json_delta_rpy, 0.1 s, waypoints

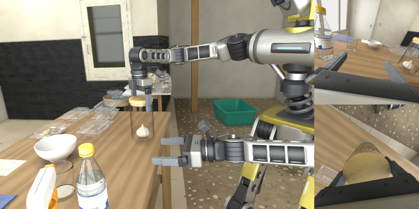R 416 -426 165, 0 0 -100, 0 100 0, 99. L 530 -144 112, 65 -75 -8, -76 -65 0, 110. Camera 879 335 429, -56 -78 -28, -81 59 -4

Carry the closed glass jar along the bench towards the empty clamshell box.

{"right": {"position": {"x": -32.7, "y": -39.2, "z": 0.0}, "rotation": {"roll": 0.1, "pitch": 0.0, "yaw": -0.1}, "grip": 0.81}, "left": {"position": {"x": 0.1, "y": -0.4, "z": 0.0}, "rotation": {"roll": 0.7, "pitch": -0.1, "yaw": -0.1}}}
